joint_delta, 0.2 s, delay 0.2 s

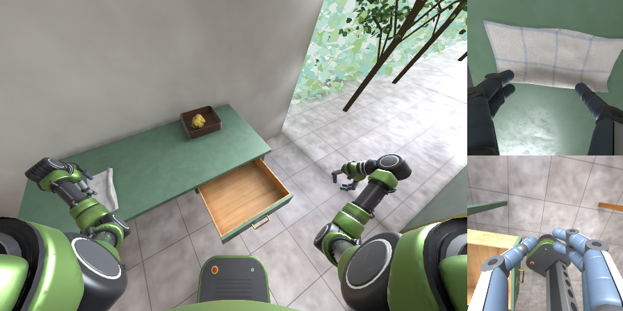R joints 46 20 99 44 -111 109, 472 -518 949, 1 0 -100, -71 -70 -1, 22, tips 0 -20 146, 12 19 147, -12 19 147. L joints 54 32 76 14 -72 158, 471 715 926, -2 -2 -100, 84 54 -3, 90, tips 0 54 146, 12 -53 147, -12 -53 147. Torso joints 637. Base. Head 0 52. Camera 109 1 1636, 61 0 -79, 0 -100 0

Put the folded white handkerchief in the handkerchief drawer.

R500500501500500500499t500500500i500500500m500500500 L505516464502520490501t500500500i500500500m500500500 B500500500
